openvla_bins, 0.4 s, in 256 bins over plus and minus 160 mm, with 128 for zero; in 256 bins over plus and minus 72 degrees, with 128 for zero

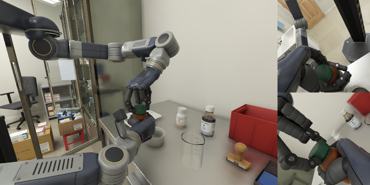R -2 86 498, -26 -24 94, 97 -10 24, 0, tips 16 33 120, 21 50 122, 5 44 120, -12 46 120, -29 55 108. L 1 53 447, 3 97 25, 85 -16 50, 32, tips 2 -22 123, 25 -67 125, 8 -72 125, -10 -43 56, -22 -42 51. Camera 344, -3 -97 -25

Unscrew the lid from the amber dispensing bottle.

135 128 129 128 146 133 0 127 128 129 128 129 129 128 128 128 128 128 128 129 129 128 128 127 128 126 60 110 51 134 126 126 128 127 129 128 129 128 128 128 128 128 128 128
